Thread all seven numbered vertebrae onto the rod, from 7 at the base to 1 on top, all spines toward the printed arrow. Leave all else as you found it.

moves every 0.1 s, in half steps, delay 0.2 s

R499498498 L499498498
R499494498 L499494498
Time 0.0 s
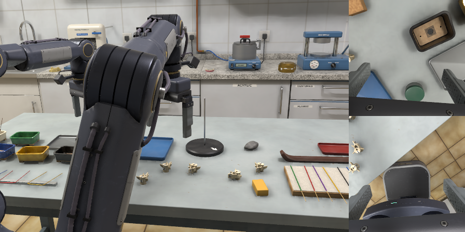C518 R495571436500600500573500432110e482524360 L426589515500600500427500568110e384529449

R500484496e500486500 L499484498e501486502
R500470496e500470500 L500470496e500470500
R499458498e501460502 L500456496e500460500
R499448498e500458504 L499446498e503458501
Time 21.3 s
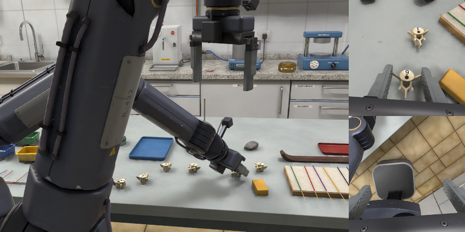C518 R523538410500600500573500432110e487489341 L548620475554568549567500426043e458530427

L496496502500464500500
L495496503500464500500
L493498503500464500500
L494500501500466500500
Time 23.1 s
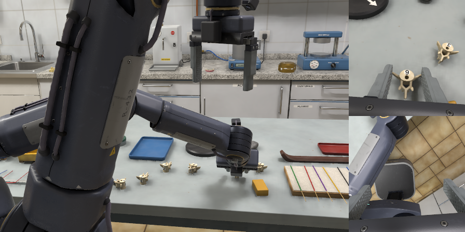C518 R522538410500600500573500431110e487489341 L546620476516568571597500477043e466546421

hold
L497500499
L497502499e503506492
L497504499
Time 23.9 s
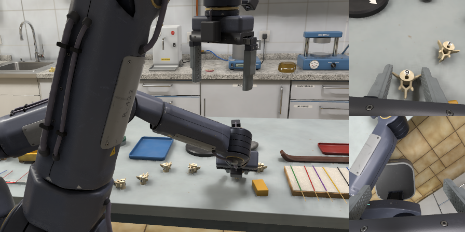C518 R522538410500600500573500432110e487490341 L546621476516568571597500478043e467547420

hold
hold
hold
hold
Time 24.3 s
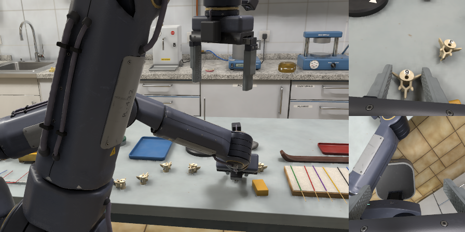C518 R522538411500600500573500432110e487490341 L546622476516567573597501478051e467548419

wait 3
L496484497499500498496
L495470494499504498500
L498458490500512500500
L498458490500520500500
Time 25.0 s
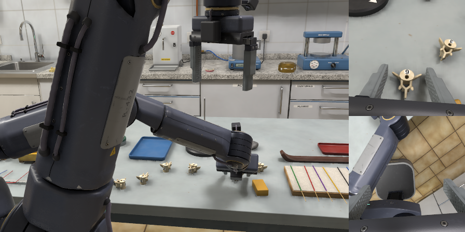C518 R522538411500600500573500432110e487490341 L546621476516567572597501478057e467547419

L501462493500528500500
L500470496498536501500
L504478498498538501500
L505478502500538500500
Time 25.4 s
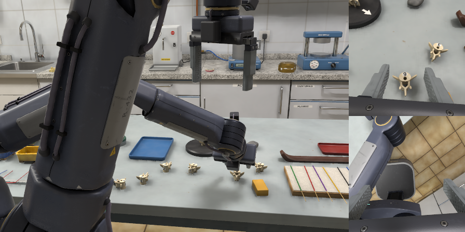C518 R522538410500600500573500432110e487490341 L546613474526567569593501464053e463536419

L505478502500540500500
L507478501499538498500
L508478503499540498500
L507482506498538501500
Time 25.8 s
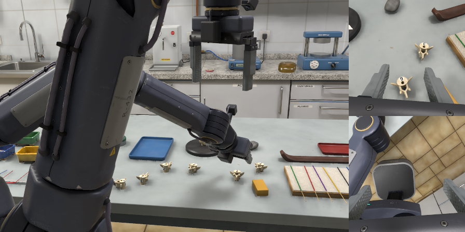C518 R522538411500600500573500432110e487490341 L547609474544568559580501439053e457527424

L505484506498538501500
L502490504500538500500
L496498500500540500500
L488506497498540501500
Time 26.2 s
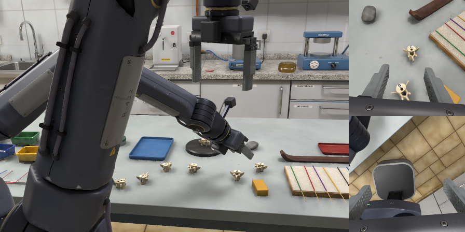C518 R522538411500600500573500432110e487490341 L549605475559568544559501419053e451522435

L484512494497538499500
L486514493499538498500
L485516492500540500500
L483516492500540500500
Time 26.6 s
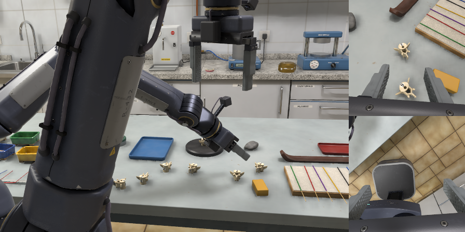C518 R522538411500600500573500432110e487490341 L548606475569568525534500406053e442524451

L483514492500538500500
L483514492500538500500
L486514493498540501500
L486514493497538499500
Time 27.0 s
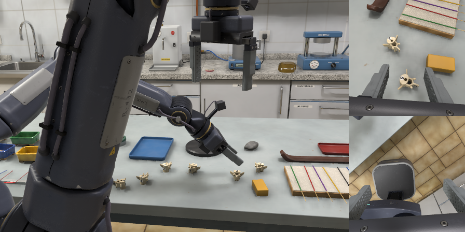C518 R522538411500600500573500432110e487490341 L545610473573568505506501400053e431536470

L489510494499528498500
L493504494500518500500
L497500495500510500500
hold
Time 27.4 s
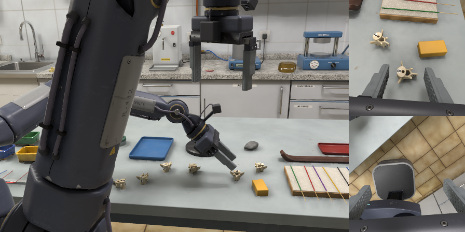C518 R522538411500600500573500432110e487490341 L542613472572568486481500402053e424553481

L497500499
hold
hold
hold
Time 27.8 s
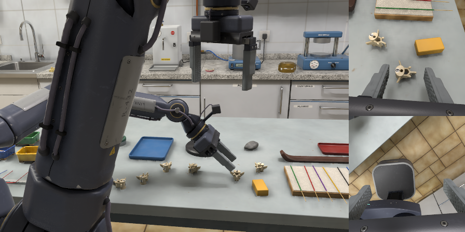C518 R522538411500600500573500432110e487490341 L542613472571568483477500403053e424556481

L499498498
L501498497
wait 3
L501506497
L505518497
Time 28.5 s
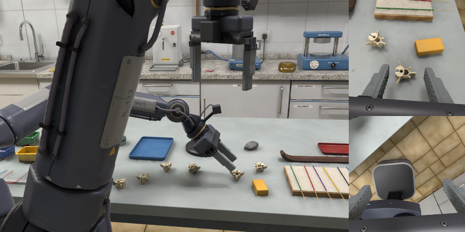C518 R522538411500600500573500431110e487490341 L542613472571568483477500403053e424556481

L511534495
L515542495500500500460
L514536496502500499460
L509524496502500499460
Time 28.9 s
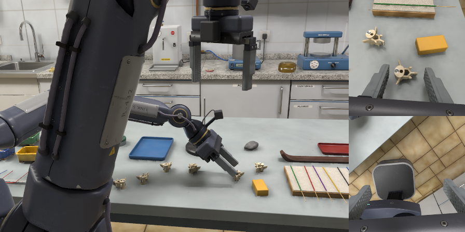C518 R522538411500600500573500431110e487490341 L544618471571569483477499403053e426559481

L503512496500498500460
L499506498500500500490
R499500498 L499506498500500500490
L499508498501500502490
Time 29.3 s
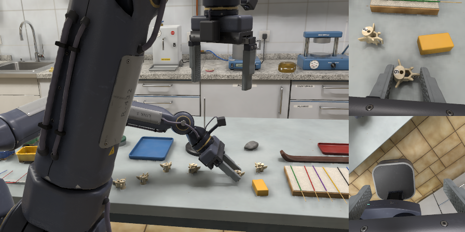C518 R522538411500600500573500432110e487489341 L546622471572568484478500403039e428562480

hold
hold
L499508498498500501500
hold
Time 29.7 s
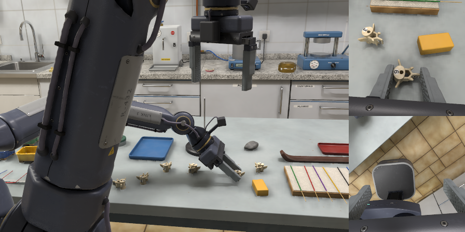C518 R522538411500600500573500431110e487490341 L546622471571568484478501403039e429562480

hold
L499492498
L496472502501498502500
L490442511500490500500e490446498
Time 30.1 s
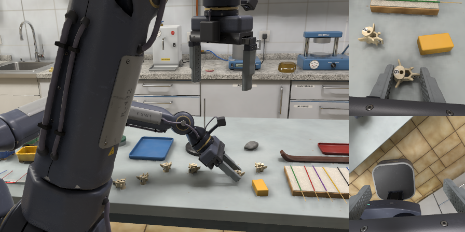C518 R522538411500600500573500431110e487490341 L546622471572568484478500403039e428563480

L480422523500482500500
L469418543500474500500
L462426555500466500500
L456430567500462500500
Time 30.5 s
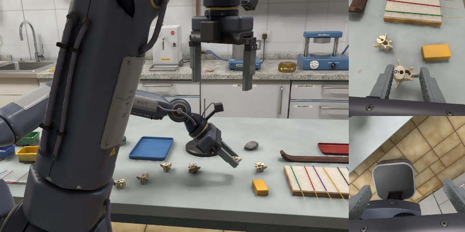C518 R522538411500600500573500432110e487490341 L544610475572568490487500401039e426552479

L454436568500462500500
L452440568500462500500
L451440571501462502500
L452440573501460502500
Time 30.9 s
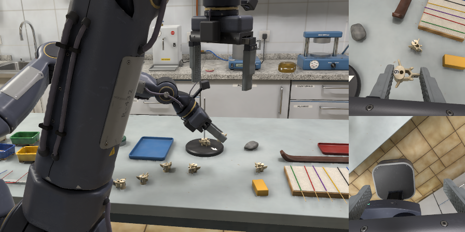C518 R522538411500600500573500432110e487490341 L535596489573568510514500401039e419534476

L454444572500462500500
L452442573502462499500e490452469
L455442574500462500500
L466442573500462500500
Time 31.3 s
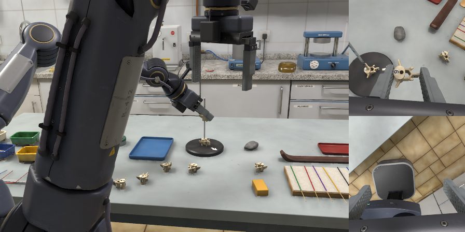C518 R522538411500600500573500432110e487490341 L525584505567568530541500409039e413521471

L479454569501468502500
L494464554503478501500
L503480534500488500500
L505490515
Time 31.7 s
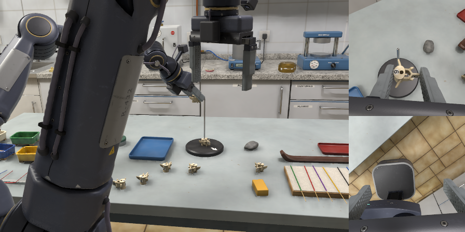C518 R522538411500600500573500431110e487489341 L519573520557569546563500422039e414516466

hold
L498498496502500499500
hold
hold
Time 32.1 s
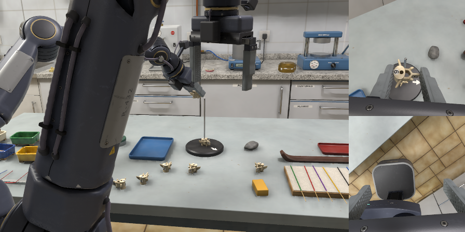C518 R522538411500600500573500432110e487489341 L520571524555569547565500424039e416517467

L512496508
L525494517
L532496521
L529498520502500499500
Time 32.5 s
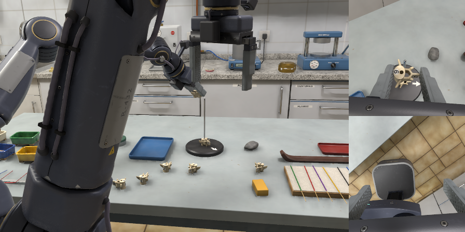C518 R522538411500600500573500432110e487489341 L522571525555568548565500424039e417518466

L521502512
L514504507
L505506502
L500506500
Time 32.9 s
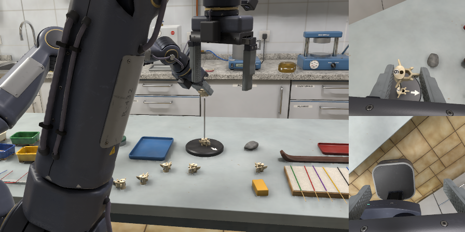C518 R522538411500600500573500432110e487489341 L528571528555568548565500424039e423524468

L497508499
L496510497
L498512496
L499510498
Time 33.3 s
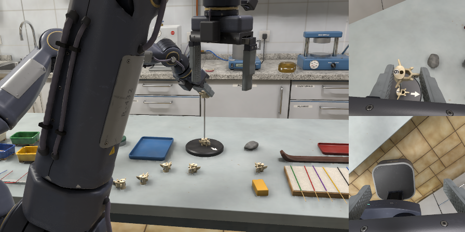C518 R522538411500600500573500432110e487489341 L528573529556568548565500424039e424525468

hold
L498500496
hold
hold
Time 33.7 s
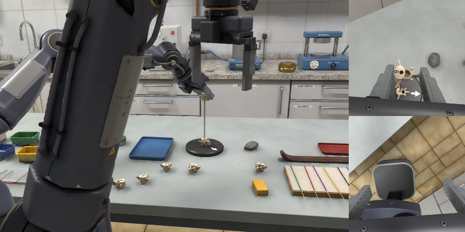C518 R522538411500600500573500432110e487489341 L528575529556568548565500424039e424526468

L498508496
L498518496
L499534498
L499544498
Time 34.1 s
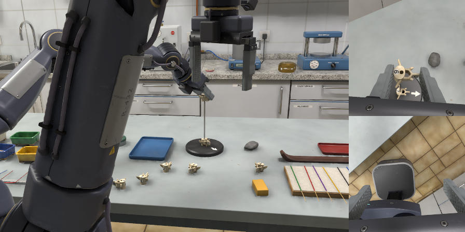C518 R522538411500600500573500432110e487489341 L528576529556568548565500424039e424526468

L497558499
L496570497
L496580497
L497582499
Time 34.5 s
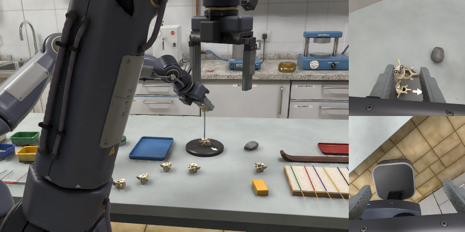C518 R522538411500600500573500431110e487489341 L528587529556568548565500424039e425528470

L497574499500500500500
L499562498e520524500
L499550498e520518495
L498540496e515518500
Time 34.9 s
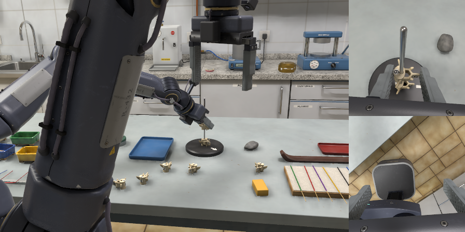C518 R522538411500600500573500431110e487489341 L528604529556568548565500424039e428534471

L496524497e509512500
L497512499500500500514e505510502
hold
L497500499
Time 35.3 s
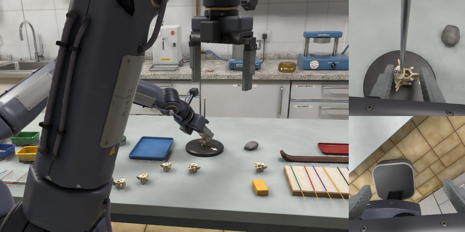C518 R522538411500600500573500432110e487489341 L528611529556568548565500424039e431537471

hold
hold
hold
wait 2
L489492490
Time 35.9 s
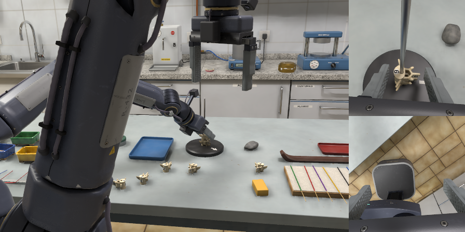C518 R522538411500600500573500431110e487489341 L528612529556568548565500424053e431537471

L477484480500502500500
L468476469500508500500
L462472460500516500500
L464476461500524500500
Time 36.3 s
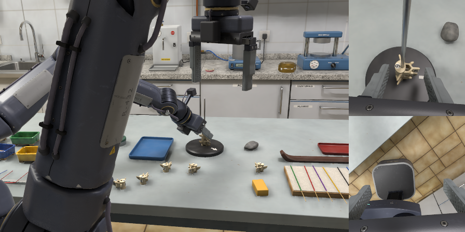C518 R522538411500600500573500431110e487489341 L525610526556568547564500423053e430534470

L472480463500532500500
L479484464500536500500
L483484464500538500500
L486484460500538500500
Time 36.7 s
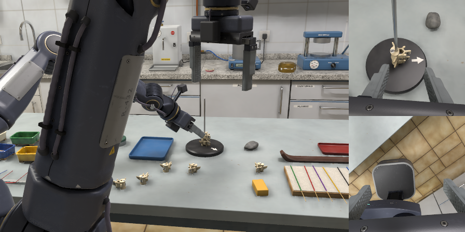C518 R522538411500600500573500431110e487489341 L519605518564568536549500413053e418527473

L488486459498540501500
L490490459497538499500
L490494459499538498500
L490500456500538500500
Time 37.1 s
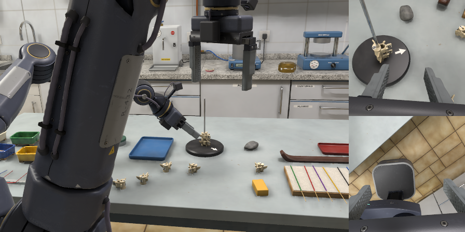C518 R522538411500600500573500432110e487489341 L516603510571568517523500403053e403535482

L491504458500538500500
L492510460500538500500
L491512462500538500500
L491516462499538498500
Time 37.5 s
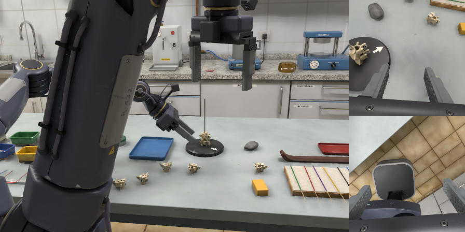C518 R522538411500600500573500432110e487489341 L514603502573568497495500400053e396547488

L491520462499538498500
L491522462500538500500
L491522467501536502500
L492522468500536500500
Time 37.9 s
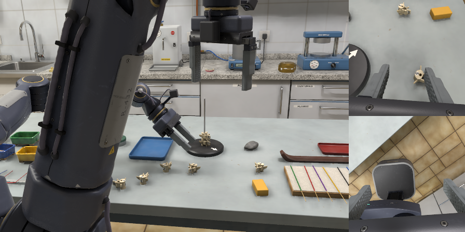C518 R522538411500600500573500432110e487489341 L512607494570568476468500405053e395559490

L492522468500534500500
L494516474500526500500
L496508482500516500500
L498502492500508500500
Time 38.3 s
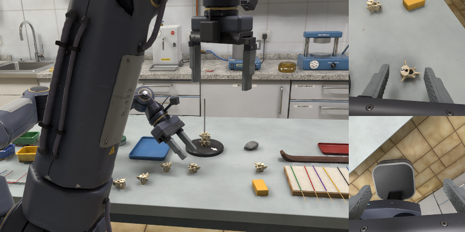C518 R522538411500600500573500432110e487489341 L510612488561568460445500416053e398567490

hold
hold
hold
L501508497
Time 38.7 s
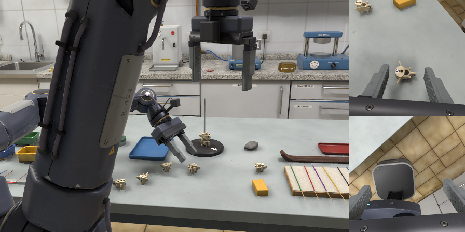C518 R522538411500600500573500432110e487489341 L510613486559568456440500420053e400569490

L504520494
L510534489
L514540487501502502460
L511536490501502502460
L507524492500500500460
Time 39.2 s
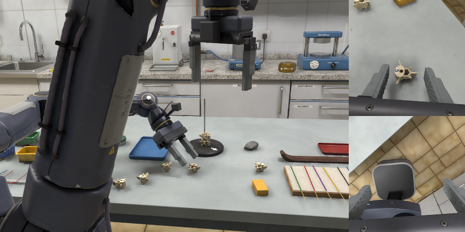C518 R522538411500600500573500431110e487489341 L511617485559568456441500420053e401571490

L502512495
L499502498500500500460
L499498498500500500460
hold
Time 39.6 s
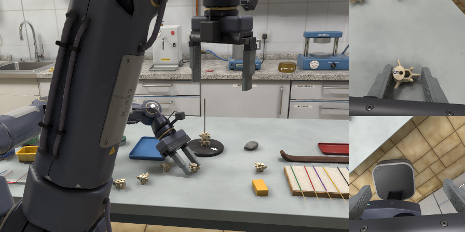C518 R522538411500600500573500432110e487489341 L513623484558568456440500420040e404574489

hold
hold
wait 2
L499484498
L498468501500498500500
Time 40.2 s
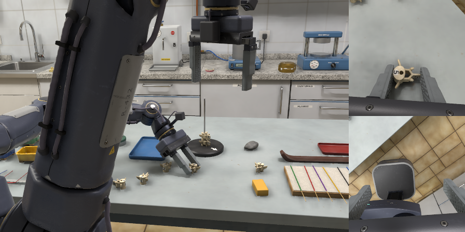C518 R522538411500600500573500431110e487489341 L513623484558568456440500420039e404574489

L500448504502492499500
L500438509500482500500
L501438517500472500500e477444502
L500444524500466500500
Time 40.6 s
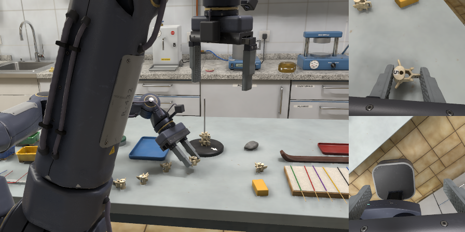C518 R522538411500600500573500432110e487489341 L513615485560568459444500417039e403571490

L500450529500464500500
L502452532500462500500
L503452534500460500500
L501454535502462499500
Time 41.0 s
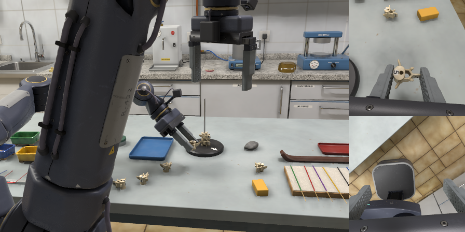C518 R522538411500600500573500431110e487489341 L514604490568568475466500406039e398559490

L501456535502462499500
L502456537502462499500
L502456537500462500500
L500458538500462500500
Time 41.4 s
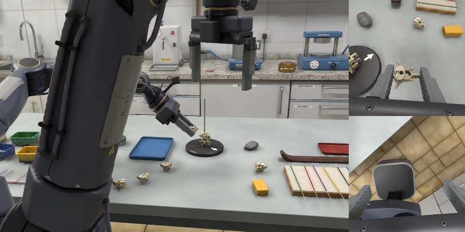C518 R522538411500600500573500432110e487489341 L514595498573568495494500400039e395545487

L500458538500460500500
L500458538500462500500
L503456539500462500500
L503458539500462500500
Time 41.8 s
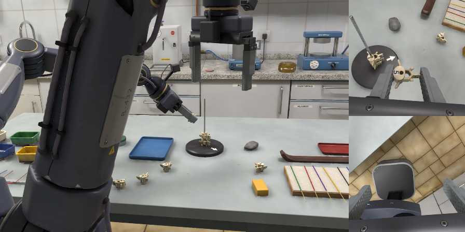C518 R522538411500600500573500432110e487489341 L515586506571568516522500402039e397531481

L503458539503462501500
L504458538503462501500
L510462540500464500500
L514466540500468500500
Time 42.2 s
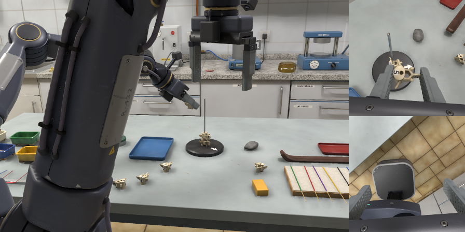C518 R522538411500600500573500432110e487489341 L516578515564568535547500412039e404521474

L516478530500478500500
L516486519502486499500
L507492510
hold
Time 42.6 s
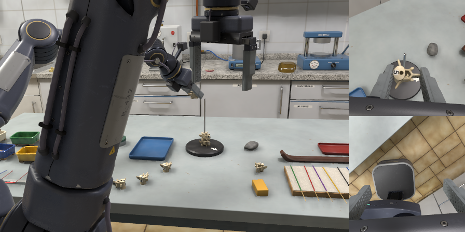C518 R522538411500600500573500432110e487489341 L519572522556569546564500423039e412519470

hold
hold
L515498508
L528500518
L536502521
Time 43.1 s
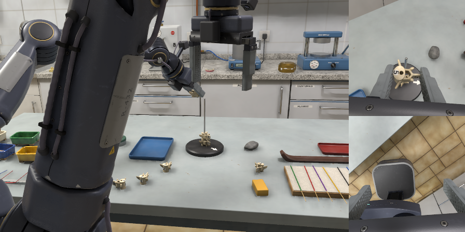C518 R522538411500600500573500432110e487489341 L520571523555568548565500424039e414520469

L532502521
L525504515
L515506508
L504506503
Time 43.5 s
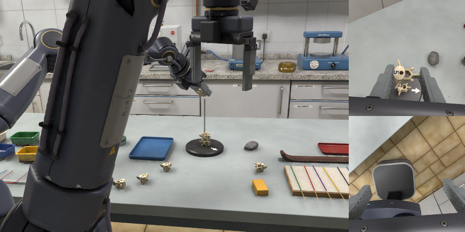C518 R522538411500600500573500431110e487489341 L527572528555568548565500424039e421526470

L500506500
L497508499
L497508499
L497510499
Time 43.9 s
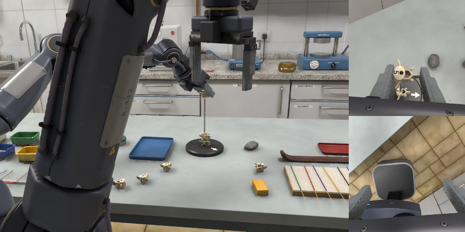C518 R522538411500600500573500432110e487489341 L529574529555568548565500424039e424529471

L497512499
L500510500
hold
L499498498
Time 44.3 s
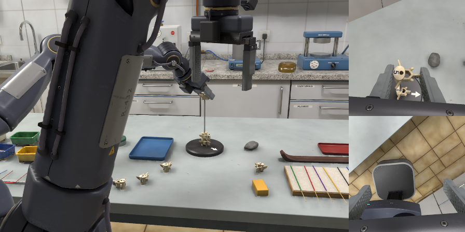C518 R522538411500600500573500432110e487489341 L529576529555568548565500424039e424529471

hold
L497500499
L497508499
L497520499
L499536498
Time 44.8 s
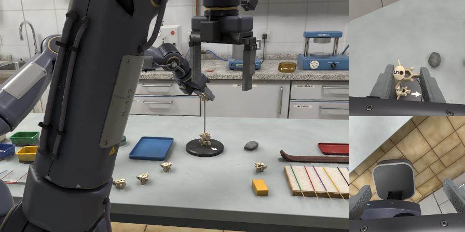C518 R522538411500600500573500432110e487489341 L529576529555568548565500424039e424529471

L499548498
L497564499
L497576499e513522505
L499576498
